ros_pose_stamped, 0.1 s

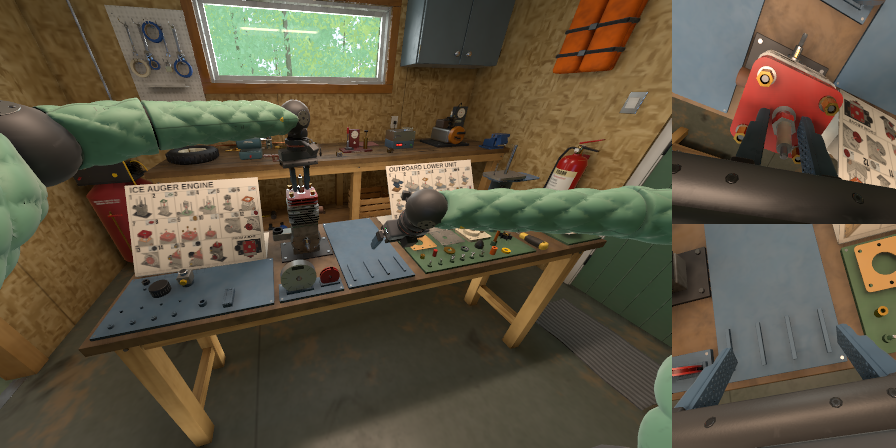R 647 -337 126, 57 -1 -82, -1 -100 0, 106. L 859 -98 250, -1 0 -100, -20 98 0, 31. Base. Camera 149 -28 517, 83 -22 -50, -26 -97 0
right_pose: {position: {x: 0.6473, y: -0.3370, z: 0.1259}, orientation: {x: 0.954, y: -0.003, z: 0.301, w: 0.002}}
right_gripper: {position: 0.1056}
left_pose: {position: {x: 0.8593, y: -0.0984, z: 0.2504}, orientation: {x: 0.099, y: -0.995, z: 0.001, w: 0.003}}
left_gripper: {position: 0.0307}
base: {forward: 0.0000, left: 0.0000, turn_left: 0.000}

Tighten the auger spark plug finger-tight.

right_pose: {position: {x: 0.6476, y: -0.3369, z: 0.1257}, orientation: {x: 0.954, y: -0.003, z: 0.301, w: 0.002}}
left_pose: {position: {x: 0.8599, y: -0.0985, z: 0.2504}, orientation: {x: 0.337, y: -0.942, z: 0.001, w: 0.003}}
